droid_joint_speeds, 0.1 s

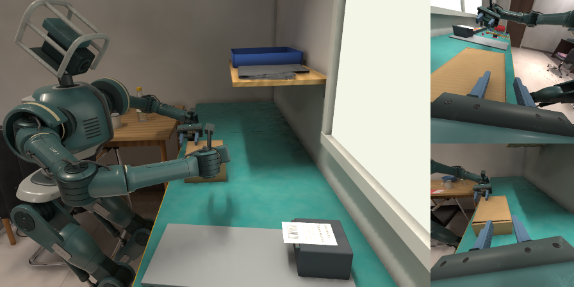R joints 79 39 -81 72 -24 65 -96, 541 -68 162, -11 96 -25, 97 16 19, 41. L joints 15 72 -30 112 148 -51 89, 394 187 91, 15 -97 -20, -99 -15 -5, 51. Torso joints 253. Base. Camera 707 -949 539, -16 92 -36, 99 16 -4

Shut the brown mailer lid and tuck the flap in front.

[0.00, 0.00, 0.00, 0.00, 0.00, 0.00, 0.00, 0.63, -0.01, -0.03, -0.03, -0.04, 0.00, -0.03, 0.02, 0.54, 0.000, 0.000, 0.000, 0.00]
